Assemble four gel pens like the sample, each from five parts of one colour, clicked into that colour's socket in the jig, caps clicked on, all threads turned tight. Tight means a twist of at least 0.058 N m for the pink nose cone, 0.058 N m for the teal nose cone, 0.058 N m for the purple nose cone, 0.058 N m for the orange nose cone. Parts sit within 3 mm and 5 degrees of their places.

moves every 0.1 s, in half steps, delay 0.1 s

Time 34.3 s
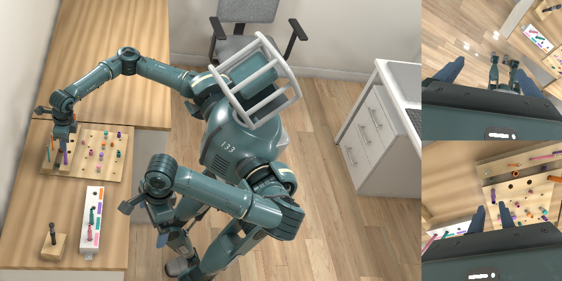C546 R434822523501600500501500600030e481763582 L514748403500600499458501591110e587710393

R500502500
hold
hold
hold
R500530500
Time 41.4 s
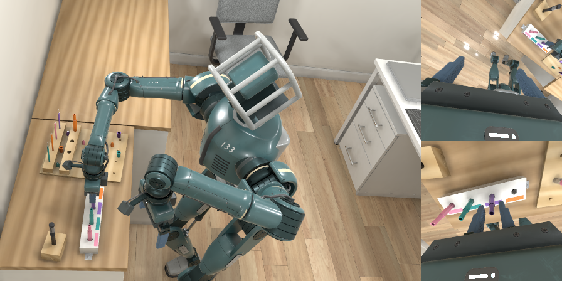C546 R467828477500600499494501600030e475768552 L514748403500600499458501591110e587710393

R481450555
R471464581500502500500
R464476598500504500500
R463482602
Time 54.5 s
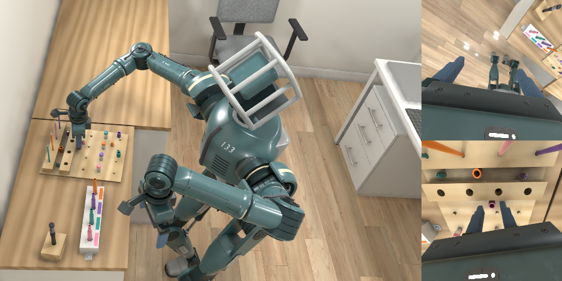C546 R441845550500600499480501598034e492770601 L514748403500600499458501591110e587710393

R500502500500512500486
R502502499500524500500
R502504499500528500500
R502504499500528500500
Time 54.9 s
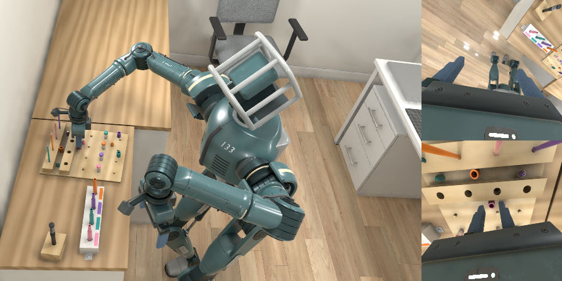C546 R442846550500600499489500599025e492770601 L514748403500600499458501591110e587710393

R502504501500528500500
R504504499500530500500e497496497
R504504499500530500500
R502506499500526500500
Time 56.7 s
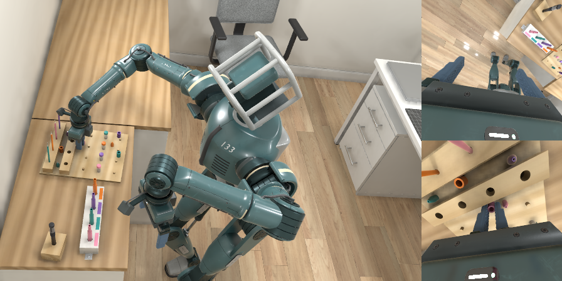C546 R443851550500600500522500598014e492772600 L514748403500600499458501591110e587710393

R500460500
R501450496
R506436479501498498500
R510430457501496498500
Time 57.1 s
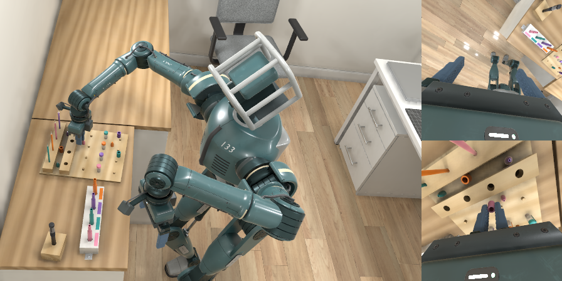C546 R443842549500600500522500598014e493769602 L514748403500600499458501591110e587710393

R517432432500494500500
R521444417500494500500
R524452407500494500500e466486451
R525460403500492500500e464482444
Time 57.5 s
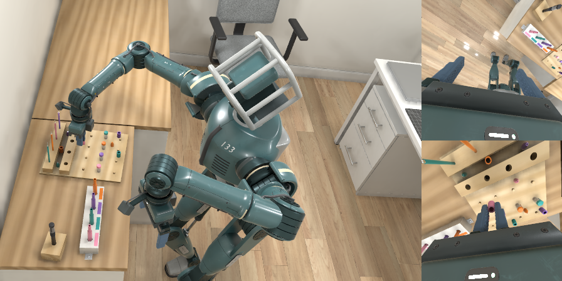C546 R446829534500600500518500598014e489767597 L514748403500600499458501591110e587710393

R526462399500492500500
R525468401500492500500
R525470401500492500500
R526472399498492499500
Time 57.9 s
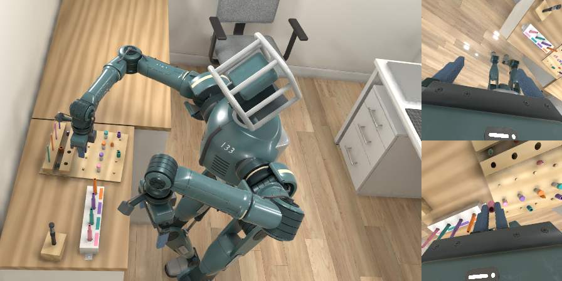C546 R452821514500600500512500599014e482764584 L514748403500600499458501591110e587711393

R526474399498492499500
R526478397500492500500
R526480397500492500500
R526482397500492500500
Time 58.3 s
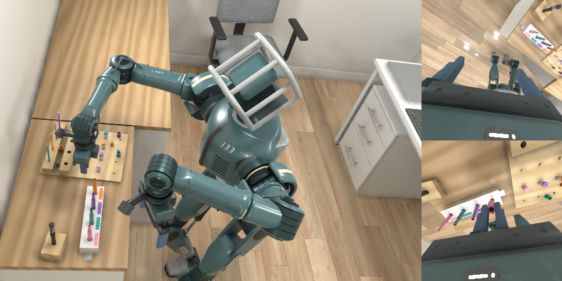C546 R457816492500600500506500600014e476762567 L514748403500600499458501591110e587711393

R527482395498492499500
R527486395500492500500
R526488397499492502500
R526492397499490502500
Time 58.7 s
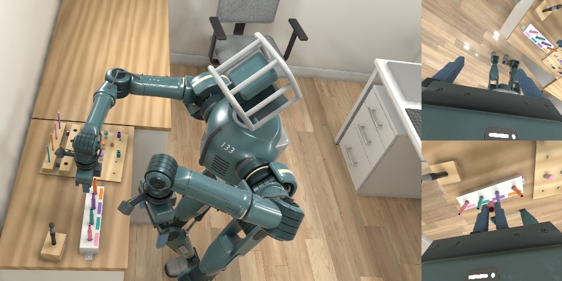C546 R463813470501600500501500600014e476760546 L514748403500600499458501591110e587711393

R526498397498490501500
R525506403498492499500
R517516430
R511522460499496502500
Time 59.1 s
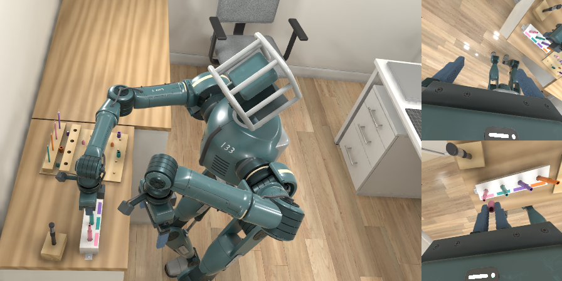C546 R469813450501600500494500600014e480760525 L514748403500600499458501591110e587711393

R503516482
hold
hold
hold
R505512504498500514500
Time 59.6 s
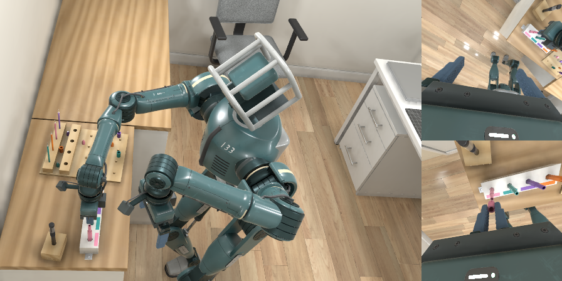C546 R469815446500600500493500600014e483762520 L514748403500600499458501591110e587711393

R510526503498500531500
R510530503497500541500
R506526500498500539500
R500518500498500522500
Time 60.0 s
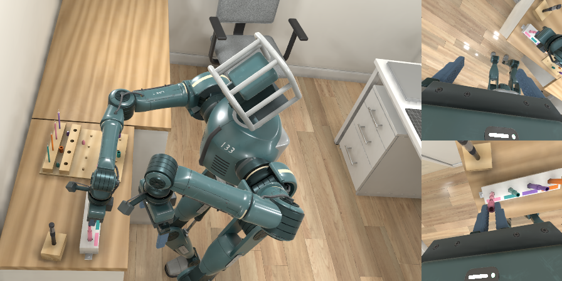C546 R471819447486599499493500600014e482761522 L514748403500600499458501591110e587711393

R496512499
R491510502501500496500
R492510500500500492500
R496506499
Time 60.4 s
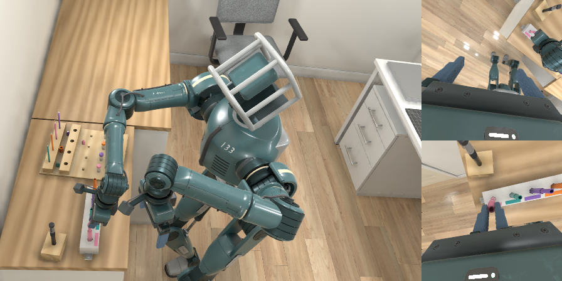C546 R470823447473596498493500600014e482762522 L514748403500600499458501591110e587711393

hold
hold
R500500500502500486500
R498502499502500469500
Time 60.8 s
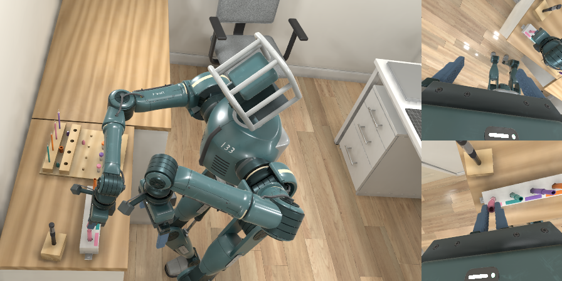C546 R470824446475597497493501600014e482762522 L514748403500600499458501591110e587711393

R498506499503500466500
R500510500502500469500
R502522501
R502532501500500494500
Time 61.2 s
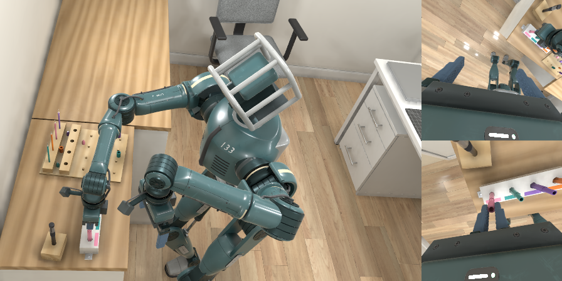C546 R469825446497600499493500600014e483765520 L514748403500600499458501591110e587711393

R500528500
R498516499
R500506500
R500502500500500500520
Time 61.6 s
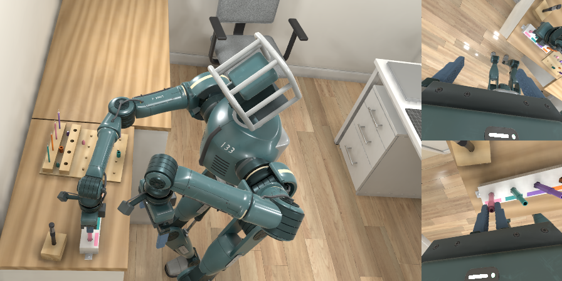C546 R469830446500600499493501600014e483769520 L514748403500600499458501591110e587711393

hold
hold
hold
hold
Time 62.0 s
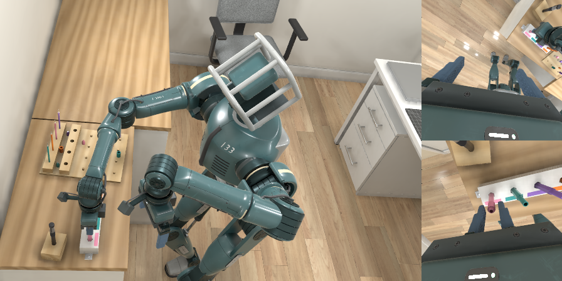C546 R469830446500600499493501600032e483769520 L514748403500600499458501591110e587711393

hold
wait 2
R500478500
R501456504
R503442519
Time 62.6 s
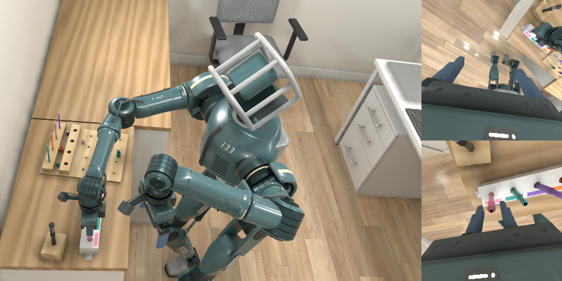C546 R470829446500600500493500600034e483768520 L514748403500600499458501591110e587711393

R505446543
R507458571500502500500
R510474592500504500500
R510490605
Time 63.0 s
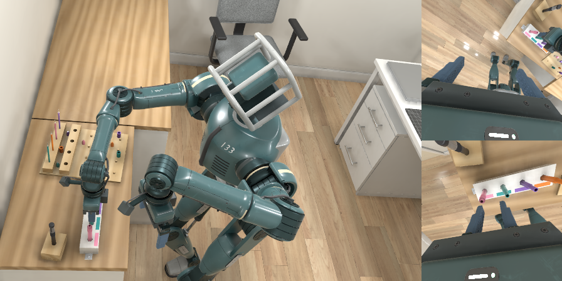C546 R470819452500600499493501600034e479762529 L514748403500600499458501591110e587711393

R512500607502502499500
R512506605502502499500
R512512605e499498599
R512516605501504498500
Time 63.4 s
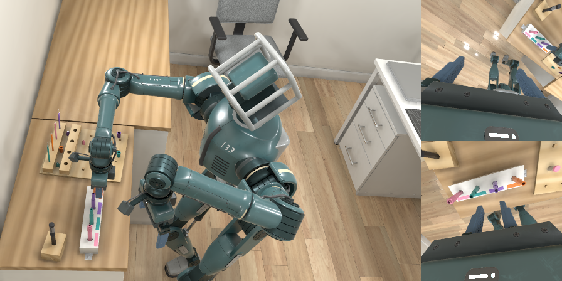C546 R473817476499600499496501600034e475762551 L514748403500600499458501591110e587711393

R513520603
R513524603
R511524603502502499500
R511526603
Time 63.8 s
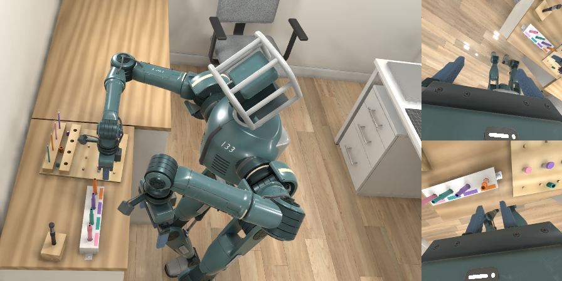C546 R475820498499600499497501600034e478763573 L514748403500600499458501591110e588710393

R511530601501502498500
R512534599501502498500
R512536599
R511542596502502501500
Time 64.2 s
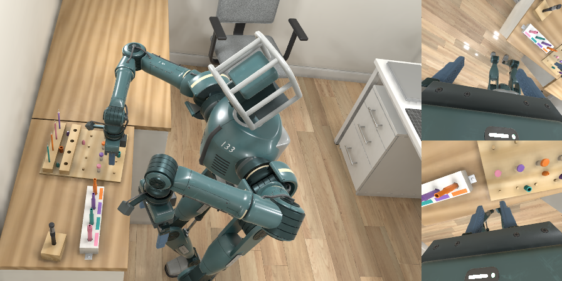C546 R478827520500600499499501600034e487765594 L514748403500600499458501591110e588710393

R510546592502504501500
R509554586
R508560575
R505554549
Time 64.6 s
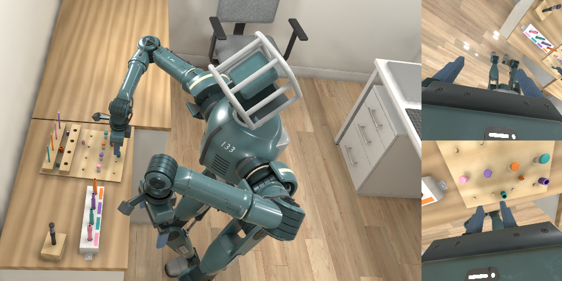C546 R480836539500600500501500600034e500767610 L514748403500600499458501591110e588710393

R502542523500502500500
R502522509
R499508502
R500500500
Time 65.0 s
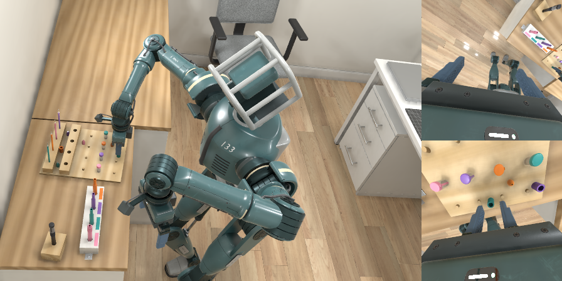C546 R480845546500600500501500600034e504768613 L514748403500600499458501591110e588710393

hold
hold
hold
R499518496
R500534494
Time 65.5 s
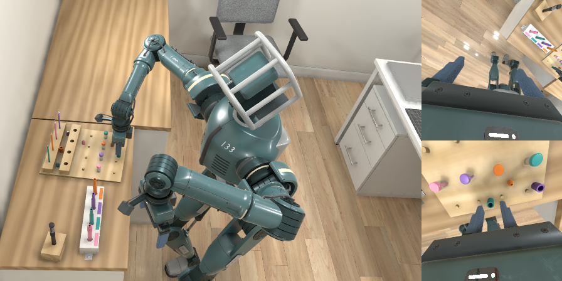C546 R480845546500600500502500600034e504768613 L514748403500600499458501591110e588710393

R499532496
R500518500
R500506500
hold
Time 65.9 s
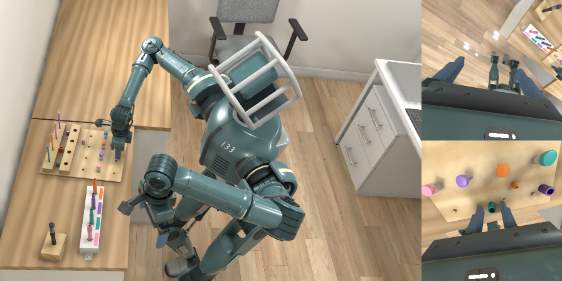C546 R480851545500600500502500600034e502769612 L514748403500600499458501591110e588710393

hold
R500500500500500500466
hold
hold
hold
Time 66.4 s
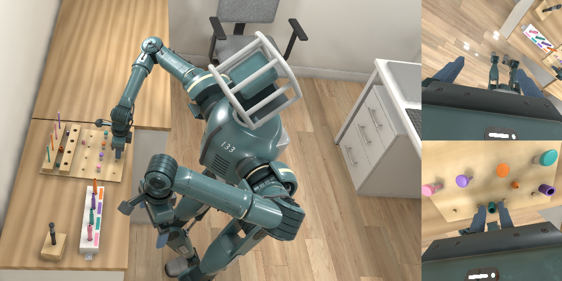C546 R480851545500600500502500600022e502770611 L514748403500600499458501591110e588710393

hold
hold
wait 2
R500488500
R499472498
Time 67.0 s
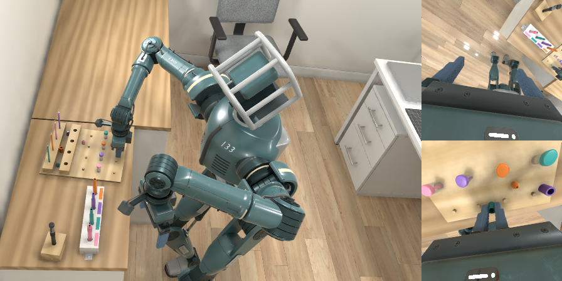C546 R480851545500600500502500600014e502770611 L514748403500600499458501591110e588710393

R496444484
R495424465500498500500e483484487
R491418442e462482466
R490424423501498498500
